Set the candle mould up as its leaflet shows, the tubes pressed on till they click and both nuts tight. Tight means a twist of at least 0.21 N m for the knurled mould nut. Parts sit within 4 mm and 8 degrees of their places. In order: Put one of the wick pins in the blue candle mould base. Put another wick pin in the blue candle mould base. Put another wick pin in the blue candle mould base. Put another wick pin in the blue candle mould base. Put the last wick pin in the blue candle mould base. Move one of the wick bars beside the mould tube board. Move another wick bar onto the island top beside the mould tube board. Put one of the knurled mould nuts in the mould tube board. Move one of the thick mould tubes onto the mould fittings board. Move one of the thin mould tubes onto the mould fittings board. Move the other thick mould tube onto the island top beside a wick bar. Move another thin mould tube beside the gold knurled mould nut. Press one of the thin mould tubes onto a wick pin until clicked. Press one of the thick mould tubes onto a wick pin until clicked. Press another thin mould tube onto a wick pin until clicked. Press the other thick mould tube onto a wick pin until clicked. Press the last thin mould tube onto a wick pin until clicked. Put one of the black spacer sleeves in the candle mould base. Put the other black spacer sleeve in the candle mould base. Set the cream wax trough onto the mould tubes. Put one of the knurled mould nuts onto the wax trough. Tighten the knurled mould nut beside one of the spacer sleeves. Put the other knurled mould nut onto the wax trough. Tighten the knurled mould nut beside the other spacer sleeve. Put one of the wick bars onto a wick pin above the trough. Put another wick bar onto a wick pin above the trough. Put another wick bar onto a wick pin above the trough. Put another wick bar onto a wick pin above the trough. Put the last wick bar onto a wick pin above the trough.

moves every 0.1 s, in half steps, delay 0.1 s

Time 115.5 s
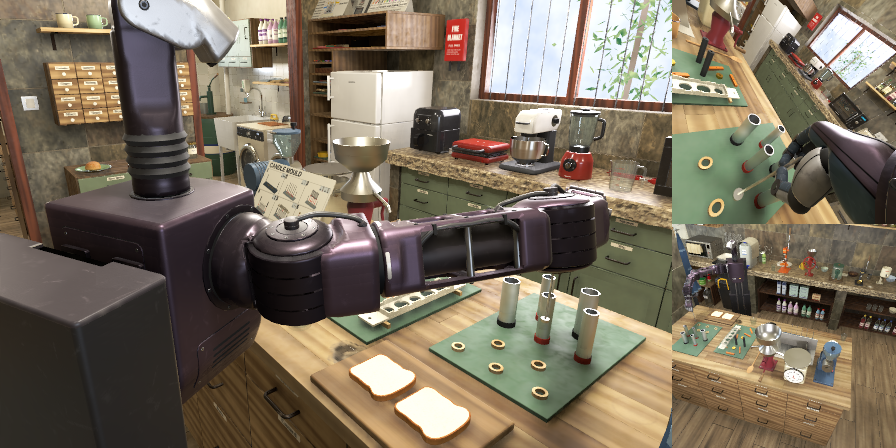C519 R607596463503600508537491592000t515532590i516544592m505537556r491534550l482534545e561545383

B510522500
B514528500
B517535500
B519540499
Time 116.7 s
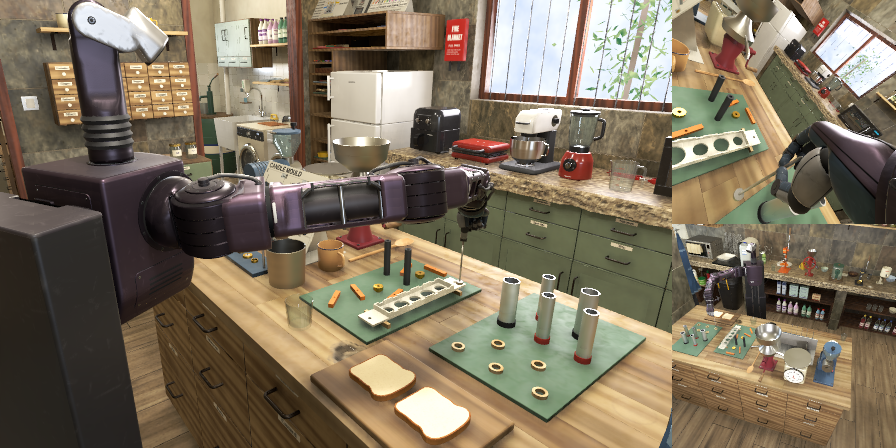C519 R571596510503600508538491592000t515532590i516544592m505537556r491534550l482534545e526545429

B531566500
B532567499
B532566499
B531564499
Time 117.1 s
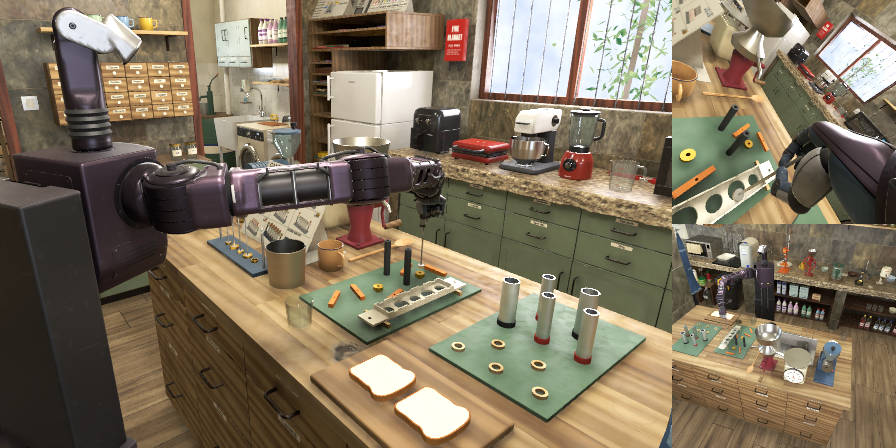C519 R552596534503600508538491592000t515532590i516544592m505537556r491534550l482534545e507545454

B530563500
B528559500
B527557500
B525553499
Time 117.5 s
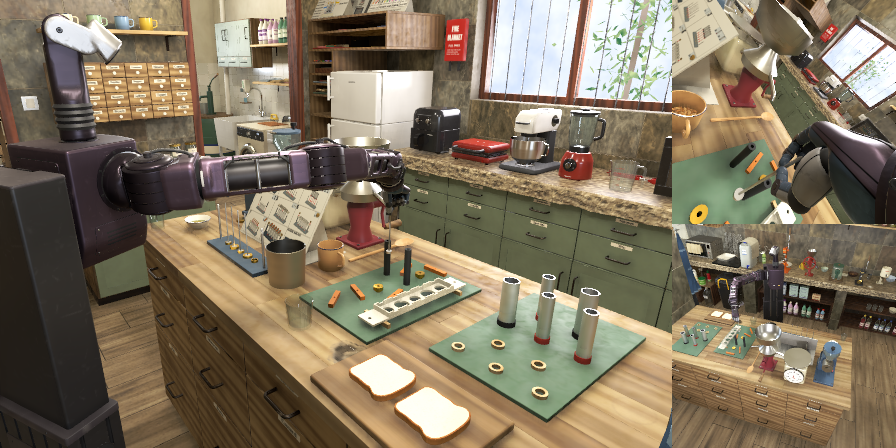C519 R534596558503600508538491592000t515532590i516544592m505537556r491534550l482534545e489545477

B523549499
B521544500
B518538500
B515532500
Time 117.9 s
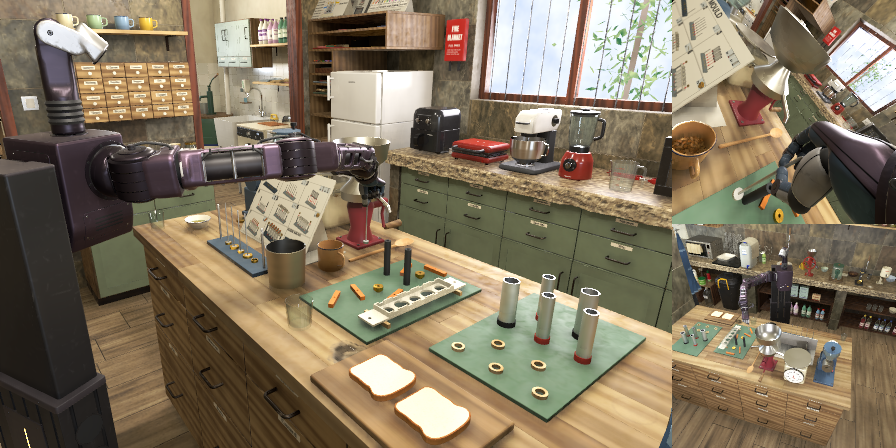C519 R520596577503600508538491592000t515532590i516544592m505537556r491534550l482534545e475545496

B513527500
B510521500
B506514500
B503507500
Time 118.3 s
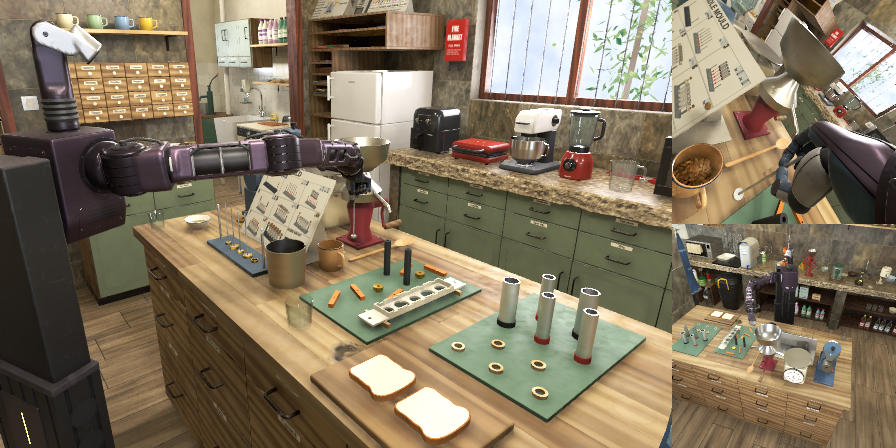C519 R512596587503600508538491592000t515532590i516544592m505537556r491534550l482534545e467545506

hold
hold
hold
hold
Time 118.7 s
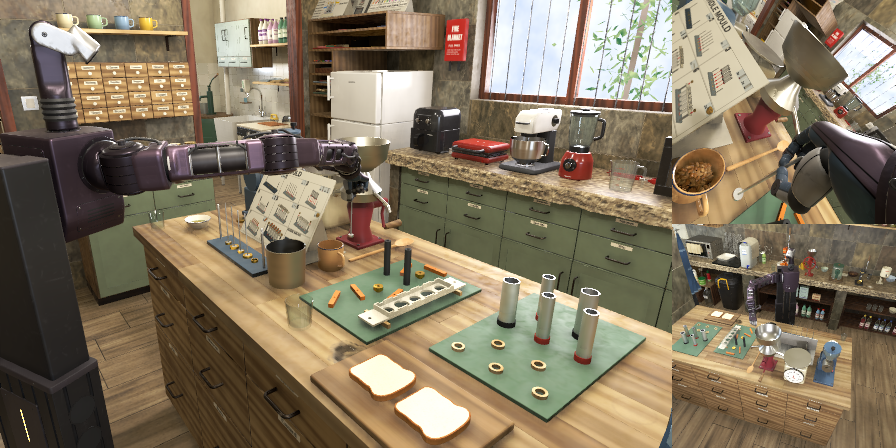C519 R511596588503600508538491592000t515532590i516544592m505537556r491534550l482534545e465545508

hold
hold
hold
hold
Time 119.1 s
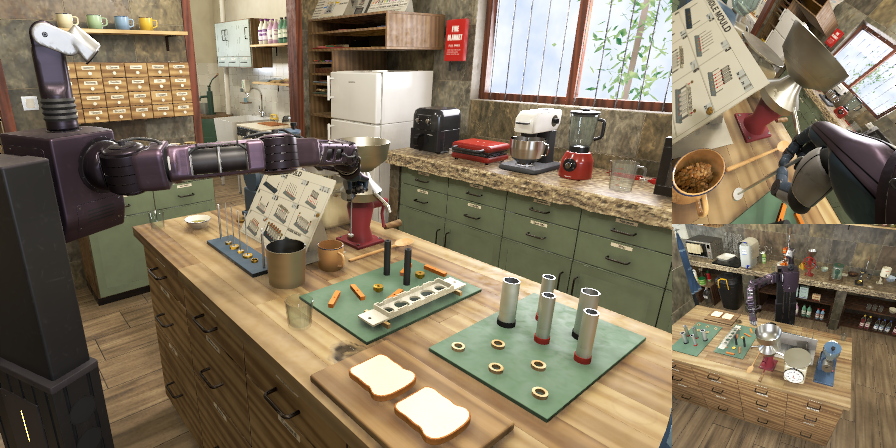C519 R511596589503600508538491592000t515532590i516544592m505537556r491534550l482534545e465545508

R468502505
R434506511
R401508517
R381510520
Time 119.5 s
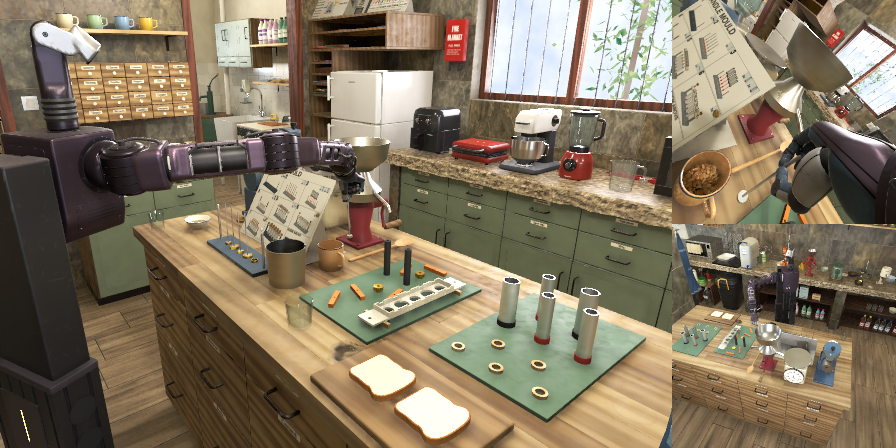C519 R506597589503600508538491592000t515532590i516544592m505537556r491534550l482534545e466544506

R368514522e498476495
R364516525
R364516525
R366514526
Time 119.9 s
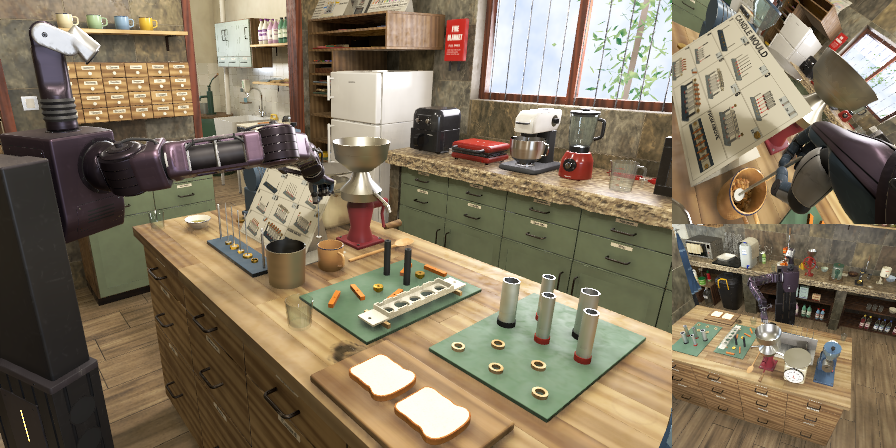C519 R483600594504600508538491592000t515532590i516544592m505537556r491534550l482534545e466539504

R367516524
R367516524e488502550
R367518524e483500559
R372522524
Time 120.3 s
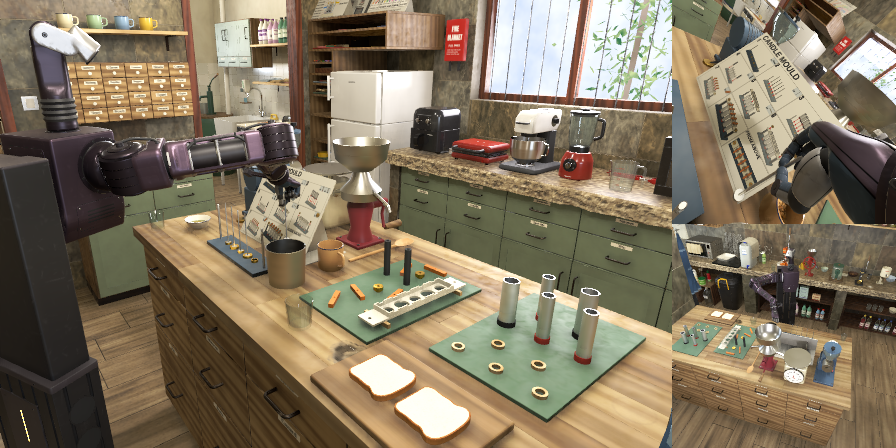C519 R457603599504600508538491592000t515532590i516544592m505537556r491534550l482534545e464540512

R388546520
R413568515
R449574508
R477560503
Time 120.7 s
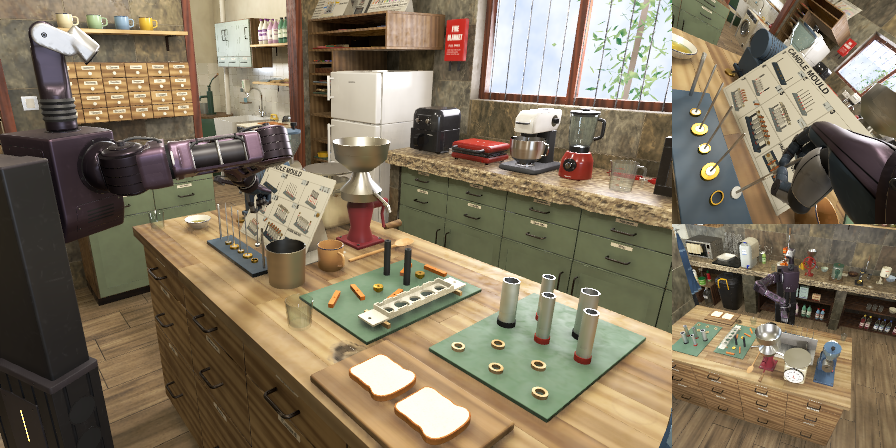C519 R436611603503600508538491592000t515532590i516544592m505537556r491534550l482534545e460545525

R494534499
R497516498
hold
hold
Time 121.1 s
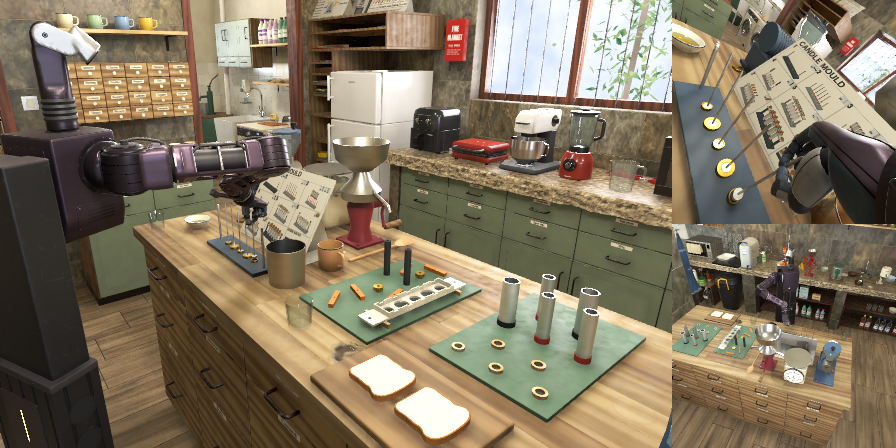C519 R433620604503600508538491592000t515532590i516544592m505537556r491534550l482534545e458550527

hold
hold
hold
R498500499
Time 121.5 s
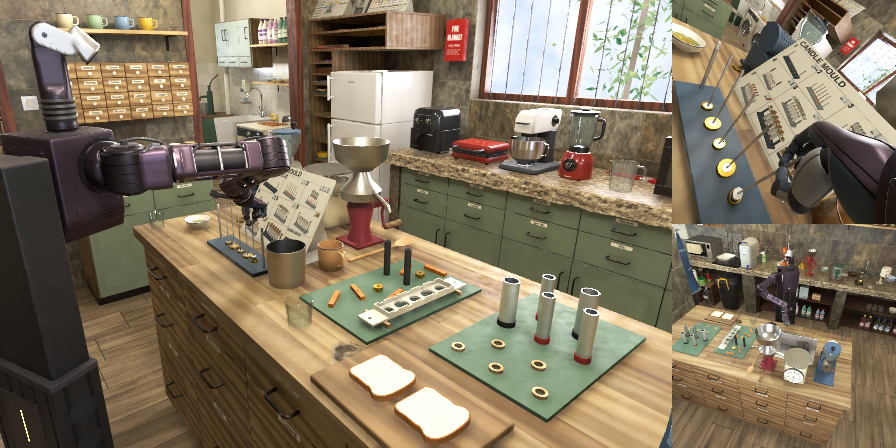C519 R433620604503600508538491592000t515532590i516544592m505537556r491534550l482534545e458551527

R498502499
R500504500
hold
R498502499
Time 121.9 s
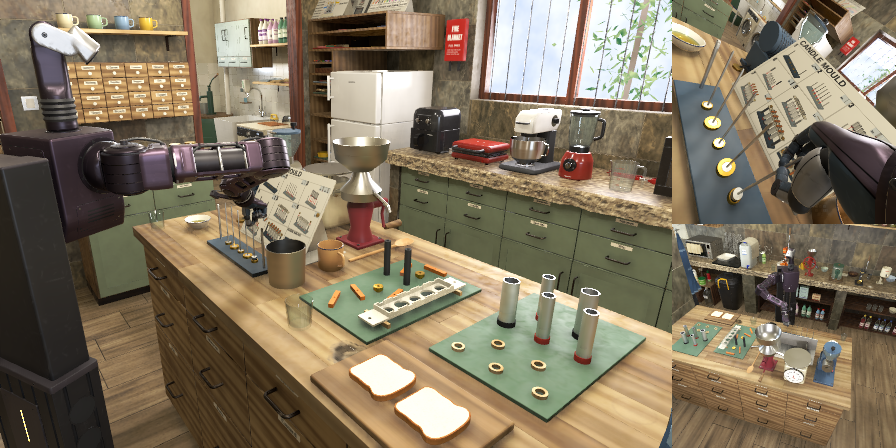C519 R433620604503600508538491592000t515532590i516544592m505537556r491534550l482534545e458551527

R497502498
Re498496503
R496502500
hold
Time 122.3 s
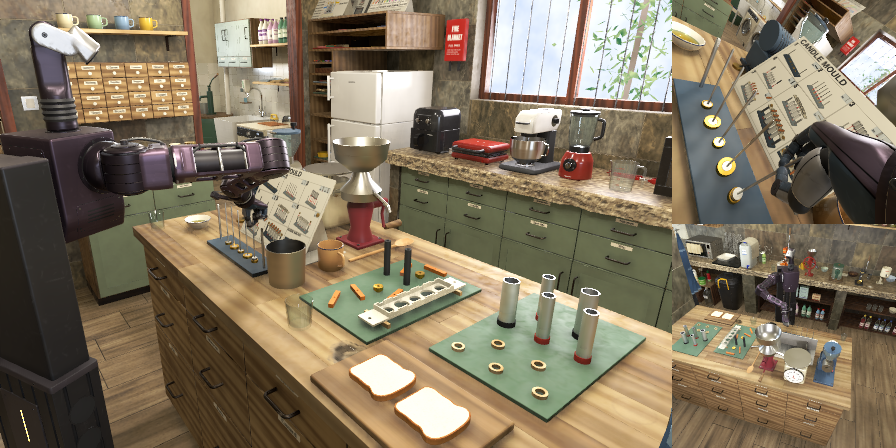C519 R433621604503600508538491592000t515532590i516544592m505537556r491534550l482534545e458551528

R498502499
R498502499
hold
R497502498
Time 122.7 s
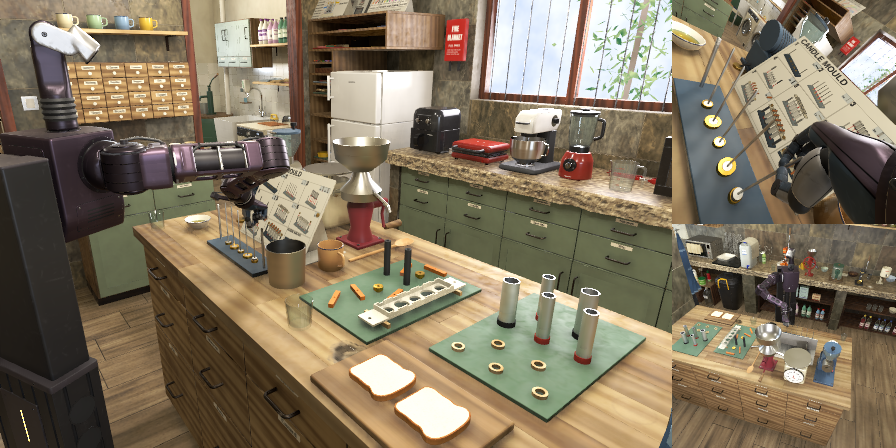C519 R433622604503600508538491592000t515532590i516544592m505537556r491534550l482534545e458551528

R498502499
R498504499
R498504499
R496504500
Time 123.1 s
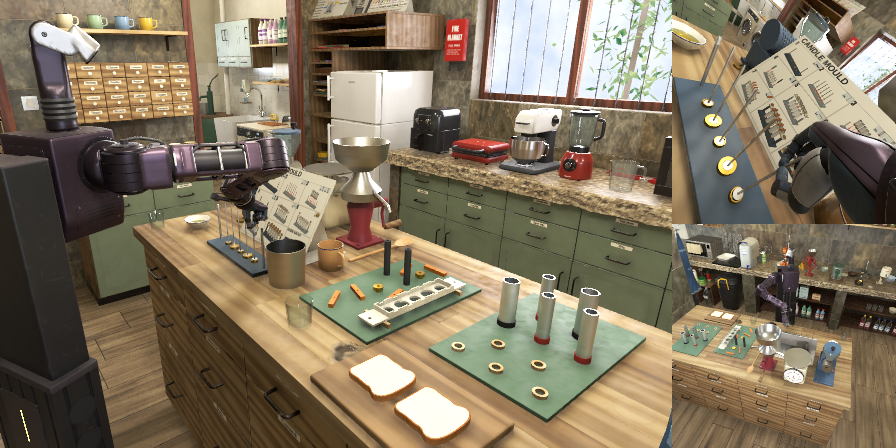C519 R433622604503600508538491592000t515532590i516544592m505537556r491534550l482534545e458551528

hold
hold
hold
R498498499t501503499
R498496499t500501500i500499500
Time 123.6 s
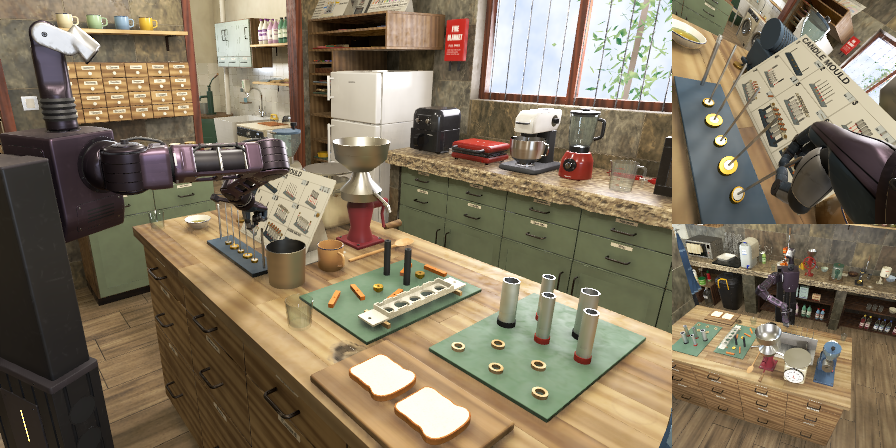C519 R433623604503600508538491592000t515532590i516544592m505537556r491534550l482534545e458552528

R498494499t500499500i500501500
R497490498t500497500i500503500
R497470498t500495500i500505499
R497442498t500493500i499508500m500500503r500500502l500499502
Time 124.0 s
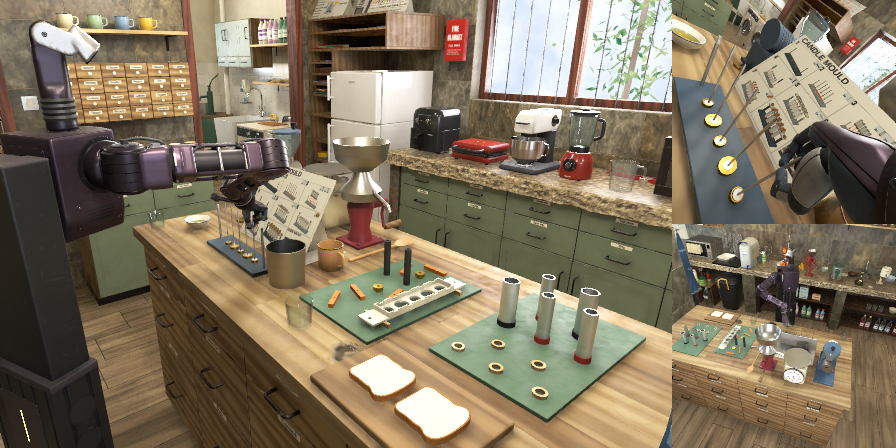C519 R433622604503600508538491592000t515530591i516546592m505537556r491534550l482534545e458552528

R495408497501498498500t500497500i499506500m500500504r500499503l500499503e506442485
R492388489498496499500m500500505e506424478
R485382466497492501500i499501500r500499502l501499502
R473388441495486502500m500500502r500500502l501500501
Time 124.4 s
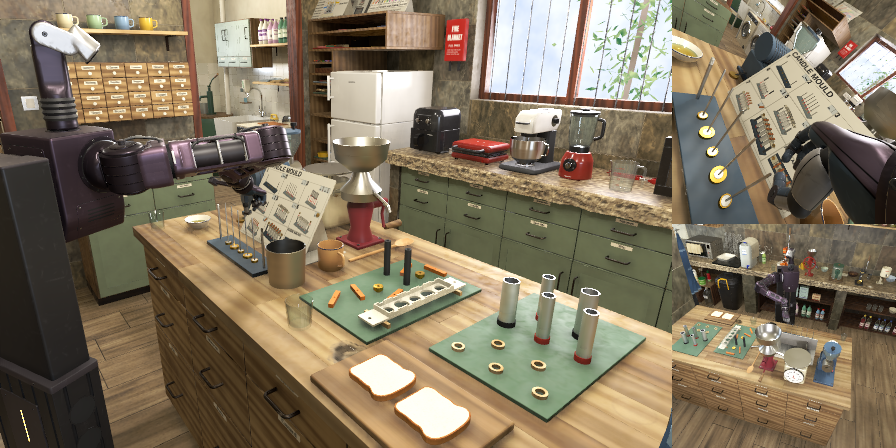C519 R433607603504600509537491592006t515526590i515553592m505536560r491533553l481533548e459542525

R466402419493480501500l501500501
R461412407490476501500l500500501
R459422406490476501500r500500501e512458422
R460428413490478501500e505460430
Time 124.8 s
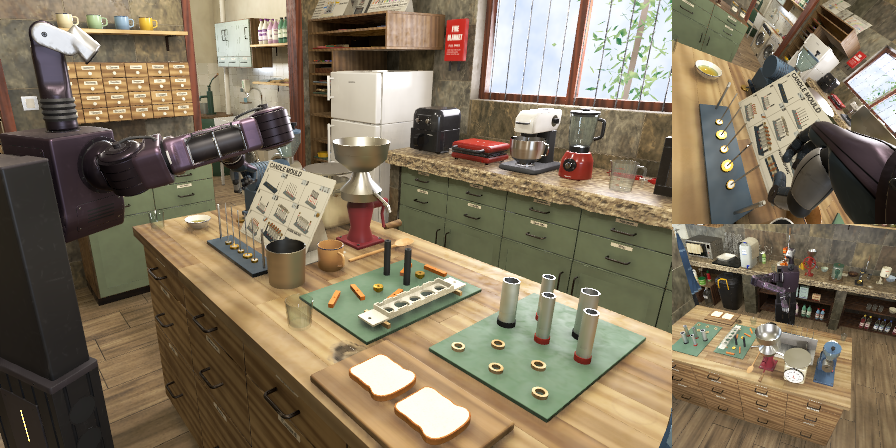C519 R428587589502600505526494596006t515526590i515553592m505536562r491533554l482533549e462531512

R465440428492482502500
R475456447495486502500
R484476471
R492492489497496501500
